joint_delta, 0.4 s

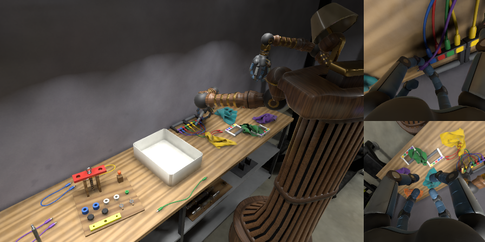R joints 22 105 -76 108 108 -98 54, 546 47 486, 0 0 -100, 81 58 0, 44, tips 0 -32 178, 31 0 179, 0 31 178, -32 0 179. L joints 49 73 -103 85 57 -76 3, 774 359 47, 18 19 -96, -75 66 -1, 163, tips 0 148 155, 12 0 178, 0 -34 132, -17 -1 178. Torso joints 399. Base. Camera -899 1093 1170, 80 -26 -54, -28 -96 5

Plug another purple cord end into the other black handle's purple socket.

R500500500500500500500501t500500500i500500500m500500500r500500500 L487483527488504447649501t500500500i485500490m500500500r515500492 B500500500
